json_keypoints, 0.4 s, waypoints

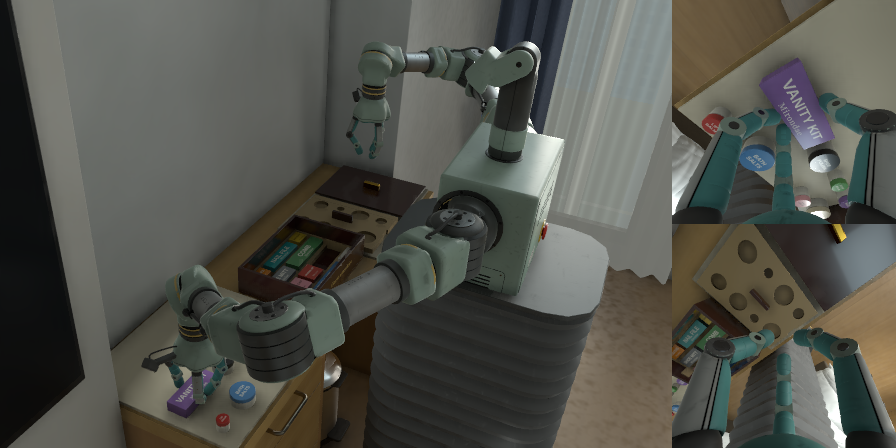R 419 -337 228, 0 0 -100, -94 -34 0, 26, tips 0 -21 147, 18 10 147, -18 10 147. L 427 419 36, 0 -2 -100, 100 0 0, 34, tips 0 50 147, 11 -6 147, -10 -6 147. Base. Camera -150 1165 985, 34 -78 -52, -90 -42 5
{"right": {"points": [418.7, -336.6, 347.8, 440.8, -328.7, 227.9, 397.7, -344.4, 227.7], "thumb": [0.0, -21.3, 146.7], "index": [18.1, 10.3, 146.8], "middle": [-18.0, 10.3, 146.8]}, "left": {"points": [426.4, 421.6, 155.7, 453.4, 418.8, 35.8, 399.6, 418.8, 35.7], "thumb": [0.0, 50.4, 146.9], "index": [10.9, -6.4, 146.6], "middle": [-9.8, -6.3, 146.8]}, "base": [0.0, 0.0, 0.000]}

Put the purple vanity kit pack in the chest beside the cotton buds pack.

{"right": {"points": [418.6, -336.7, 347.9, 440.8, -328.6, 228.0, 397.4, -344.3, 227.8], "thumb": [0.0, -21.8, 146.9], "index": [18.4, 10.3, 146.9], "middle": [-18.4, 10.4, 146.9]}, "left": {"points": [426.3, 421.2, 197.6, 451.5, 418.4, 77.7, 401.5, 418.4, 77.6], "thumb": [0.0, 47.3, 146.7], "index": [10.9, -4.8, 146.1], "middle": [-9.6, -4.6, 146.8]}}
